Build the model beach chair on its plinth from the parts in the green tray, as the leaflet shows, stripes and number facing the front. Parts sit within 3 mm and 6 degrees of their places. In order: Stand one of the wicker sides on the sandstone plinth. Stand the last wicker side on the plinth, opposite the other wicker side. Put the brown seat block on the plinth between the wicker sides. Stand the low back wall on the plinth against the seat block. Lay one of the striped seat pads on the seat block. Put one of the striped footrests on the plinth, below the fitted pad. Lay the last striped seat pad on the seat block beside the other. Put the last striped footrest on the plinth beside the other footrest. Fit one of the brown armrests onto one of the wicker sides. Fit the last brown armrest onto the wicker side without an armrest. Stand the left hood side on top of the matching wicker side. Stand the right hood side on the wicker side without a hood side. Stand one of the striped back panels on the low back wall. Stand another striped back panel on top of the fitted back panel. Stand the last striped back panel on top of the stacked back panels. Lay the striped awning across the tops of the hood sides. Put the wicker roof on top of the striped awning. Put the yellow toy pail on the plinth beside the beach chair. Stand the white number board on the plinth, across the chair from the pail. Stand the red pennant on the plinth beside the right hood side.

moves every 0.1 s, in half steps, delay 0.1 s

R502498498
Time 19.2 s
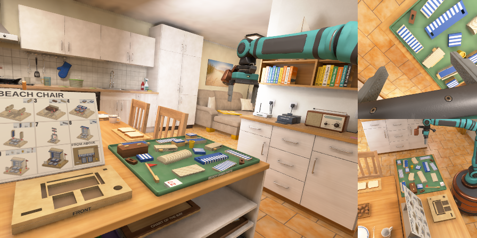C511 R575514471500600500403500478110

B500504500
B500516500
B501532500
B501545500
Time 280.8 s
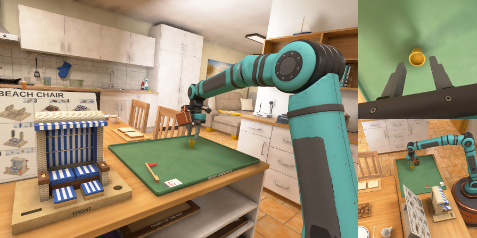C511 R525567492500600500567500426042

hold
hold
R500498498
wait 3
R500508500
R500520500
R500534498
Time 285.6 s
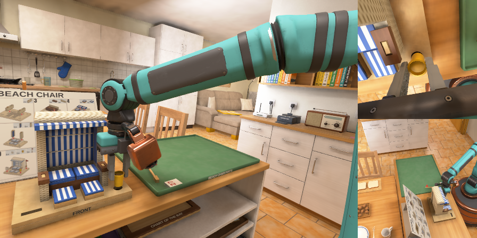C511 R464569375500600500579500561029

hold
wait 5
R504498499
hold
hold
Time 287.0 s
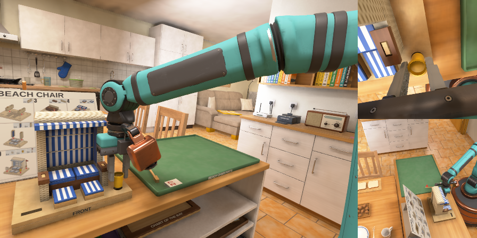C511 R464570375500600500579500561029

R502510498
R502512498
R502512498
R502514500
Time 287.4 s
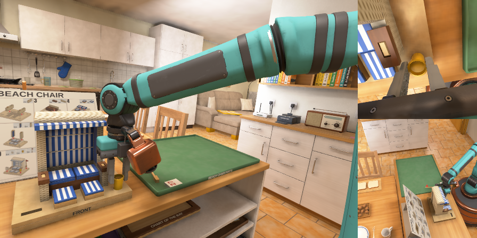C511 R464572375499600501579500561029

R502510500
hold
hold
R504500499500500500510
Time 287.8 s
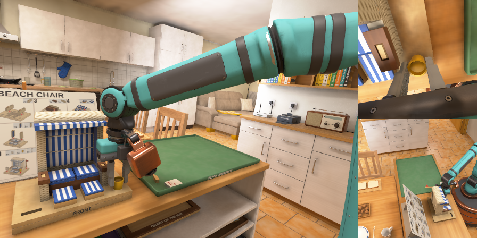C511 R464573375499600501579500561029

R502500500500500500508
R502498500
R502486498
R502472498
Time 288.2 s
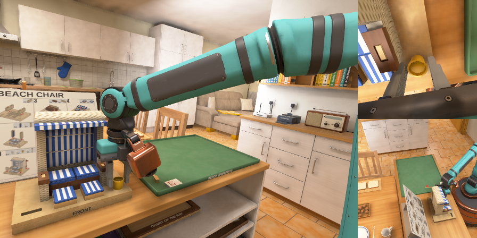C511 R464573375499600501579500561037

R506458497500502500500
R511450496500506500500
R529452492500522500500
R551460490500542500500
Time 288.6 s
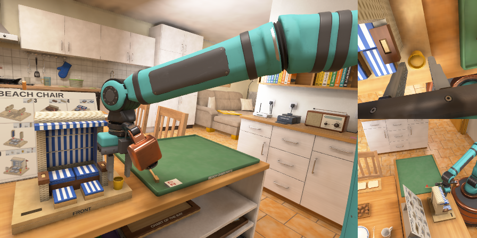C511 R465566374499600501581500558037

R576472492500564500500
R595482496500584500463
R603492507500596500500
R605500519498604500500
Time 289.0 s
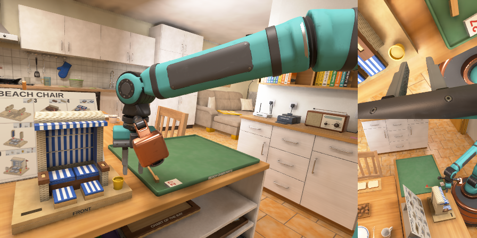C511 R478563374499600501598500520009

R602508534498606500500
R598514547498608500500
R588520557500604500500
R579524562500598498500
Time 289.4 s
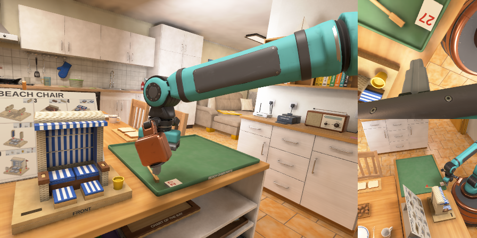C511 R494565381499600500592501462000

R563528565500584498500
R550530562500570498500
R534530549502550500500
R521528535502532500500
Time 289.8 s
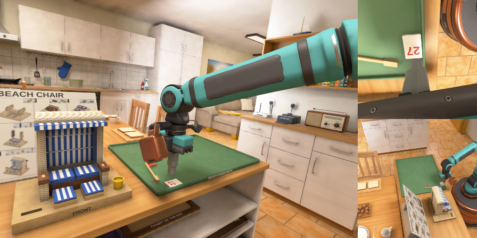C511 R503570391500600499568500427000

R512520518502516500500
hold
hold
hold
